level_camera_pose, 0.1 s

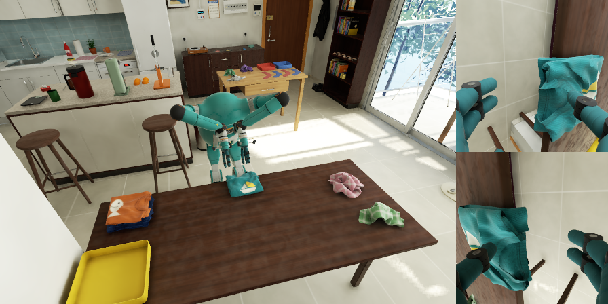R -42 918 1164, 15 77 -62, -16 63 76, 84, tips 0 -51 145, 12 50 147, -12 50 147. L 78 918 1193, 10 78 -62, 16 -63 -76, 83, tips 0 51 146, 12 -49 147, -12 -49 148. Base. Camera 959, -3 58 82, 100 5 0
R490729541515577438484563576084t500500500i500500500m500500500 L520729548510578438516437424083t500500500i500500500m500500500 B500500500

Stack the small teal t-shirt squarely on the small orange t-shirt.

R490734539517567428486575565096t500494500i500506500m500506500 L520734547513567427514426434096t500506500i500493500m500493500
